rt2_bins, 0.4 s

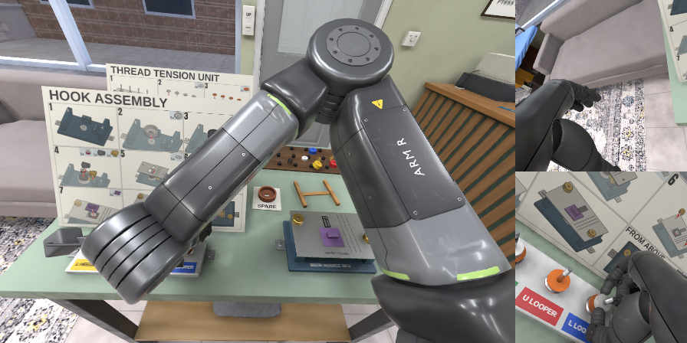R 384 -35 32, 0 0 -100, 89 -46 0, 8, tips 18 30 106, 18 63 108, 6 44 66, -10 41 60, -21 40 55. L 418 370 312, 0 0 -100, -100 0 0, 96, tips 15 12 123, 21 -106 124, 4 -106 125, -13 -107 122, -28 -104 102. Base. Head -29 32. Camera 152 -42 416, 65 -41 -64, -48 -88 8

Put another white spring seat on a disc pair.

0 129 128 127 128 128 128 239 128 128 128 128 128 128 128 128 128 128 128 128 128 128 128 128 128 128 128 128 128 0 128 128 128 128 128 128 128 128 128 128 128 128 128 128 128 128 128 128 128 128
